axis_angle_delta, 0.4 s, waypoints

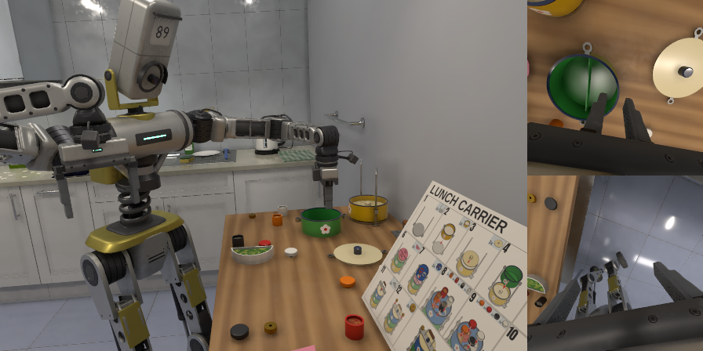R 310 -280 277, 0 0 -100, -29 -96 0, 110. L 453 354 112, 1 0 -100, 60 -80 0, 26. Base. Camera 976 -631 481, -60 77 -24, 80 60 -6

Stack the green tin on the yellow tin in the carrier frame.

right position: 0.0 0.0 0.0
left position: -0.3 -1.4 -2.7; rotation: 0.01 0.00 1.00 3.7
base: 0.0 0.0 0.0
